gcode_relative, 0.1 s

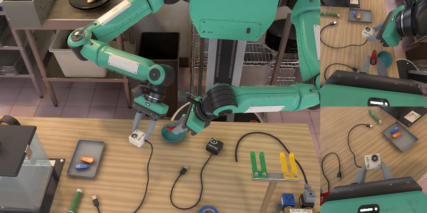R 615 -260 90, 57 -26 -78, -41 -91 0, 44. L 613 -135 139, -8 -62 -78, -99 12 1, 21. Camera 1328 -18 1005, -67 -16 -73, -19 98 -4

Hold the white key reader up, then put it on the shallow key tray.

T1 G91 G1 X-10.8 Y4.2 Z2.8 A0.0 B0.0 C4.2 S34.2
T2 G91 G1 X-0.6 Y-7.9 Z2.3 A0.2 B0.1 C0.9 S0.0
